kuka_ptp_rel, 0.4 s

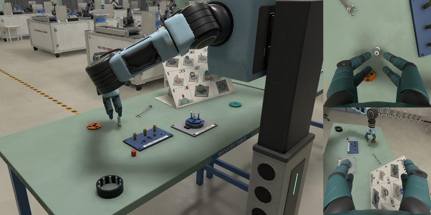R joints 1 65 18 125 -69 74 -141, 418 -216 345, 30 76 -58, 95 -22 21, 112, tips 19 -66 131, 19 66 131, -19 66 131, -19 -66 131. L joints 51 44 -62 87 69 -84 14, 501 223 67, -2 -11 -99, -93 37 -2, 26, tips 19 21 131, 19 -21 131, -19 -21 131, -19 21 131. Torso joints 772. Base. Camera -420 846 525, 67 -65 -37, -70 -72 -1

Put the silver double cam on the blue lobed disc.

R: PTP_REL {A1 -0.11, A2 -0.06, A3 0.08, A4 0.05, A5 -0.05, A6 0.01, A7 -0.02}
L: PTP_REL {A1 -0.51, A2 -0.57, A3 -1.22, A4 -2.82, A5 1.21, A6 2.53, A7 0.46}
L: GRIP(25.7)
